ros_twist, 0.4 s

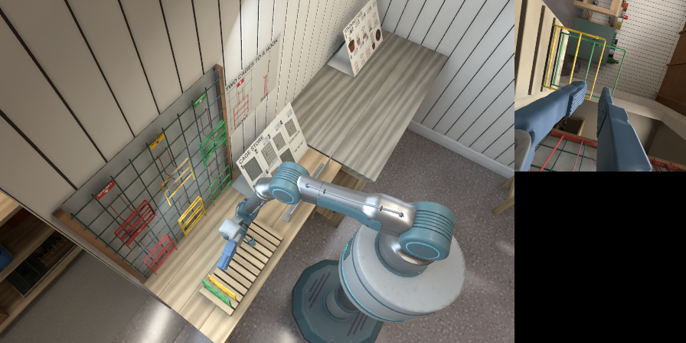R 529 329 177, -18 98 -9, 2 10 100, 24. Base. Camera 254 536 1467, 27 -42 -87, -82 -57 2

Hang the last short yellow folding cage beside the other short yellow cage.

twist: {linear: {x: -0.003, y: 0.007, z: -0.015}, angular: {x: -0.01, y: 0.00, z: 0.09}}
gripper: {position: 0.024}
cmd_vel: {linear: {x: 0.000, y: 0.000}, angular: {z: 0.000}}
